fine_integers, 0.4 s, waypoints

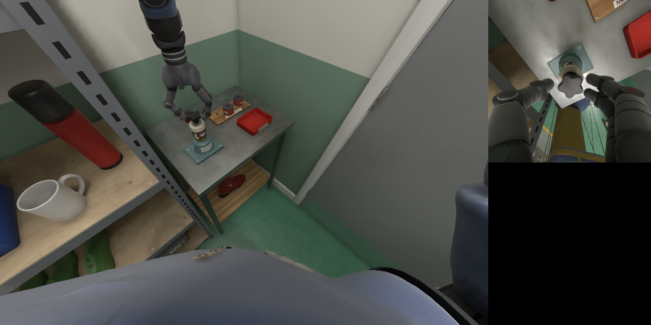R 582 255 1019, 0 0 -100, 29 -96 0, 56, tips 0 -40 177, 15 39 178, -15 39 178. Base. Camera 128 8 1397, 57 8 -82, 13 -99 0
58178,25527,101909,-31042,-4610,-11,5644,0,-4026,17661,1517,3874,17797,-1517,3861,17828,0,0,0

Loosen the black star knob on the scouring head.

58089,25546,101865,-30190,8727,36,5698,0,-4102,17654,1517,3938,17787,-1517,3924,17819,1,1,-1
